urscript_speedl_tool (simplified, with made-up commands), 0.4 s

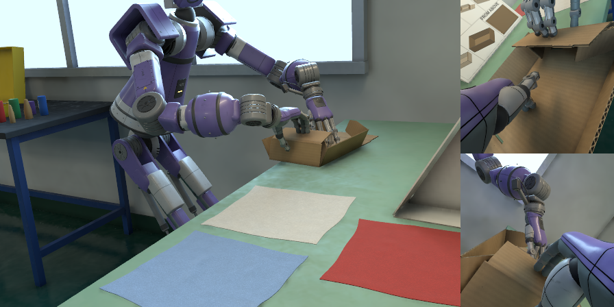R 155 357 1415, 33 87 36, 59 -49 64, 59, tips 15 10 124, 21 83 125, 4 84 125, -13 84 122. L 249 409 1565, -1 100 7, -29 -7 95, 0, tips 55 -104 74, 19 -105 124, 5 -107 123, -15 -130 113. Base. Camera 1228, -2 27 96, 100 8 0

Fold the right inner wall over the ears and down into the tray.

right: speedl(in_tool([-0.001, -0.021, -0.014, 0.00, 0.00, 0.00]), a=5)
right: rq_move(98)
right: set_thumb([0.000, 0.000, 0.000])
right: set_index([0.000, 0.000, 0.000])
right: set_middle([0.000, 0.000, 0.000])
right: set_ring([0.000, 0.000, 0.000])
left: speedl(in_tool([0.000, 0.001, 0.003, 0.00, 0.00, 0.00]), a=5)
left: rq_move(255)
left: set_thumb([0.000, 0.000, 0.000])
left: set_index([0.000, 0.000, 0.000])
left: set_middle([-0.005, -0.003, 0.005])
left: set_ring([0.000, 0.000, 0.000])
set_base([0.000, 0.000, 0.000])
